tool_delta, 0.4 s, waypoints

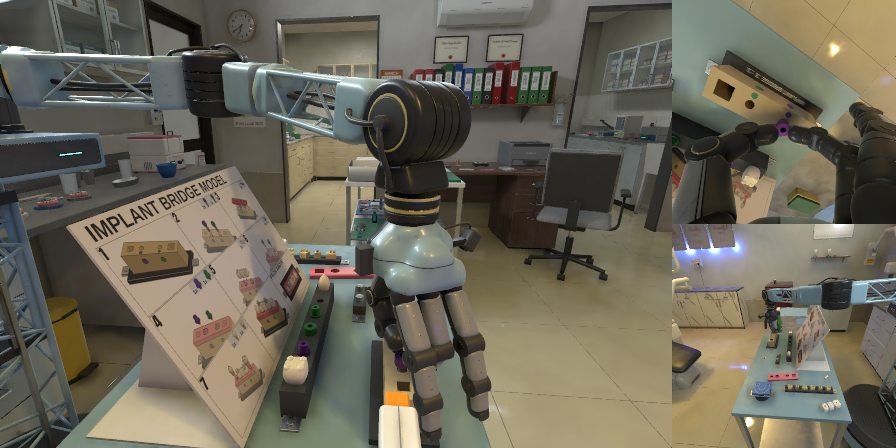R 81 286 379, 0 100 -1, 38 -1 -93, 11, tips 0 -19 158, 30 94 176, 0 15 161, -30 95 176. Camera 1224, 0 29 96, 100 1 0

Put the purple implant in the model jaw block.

R498500501500500568489t500507497i500500500m500487493r500500500
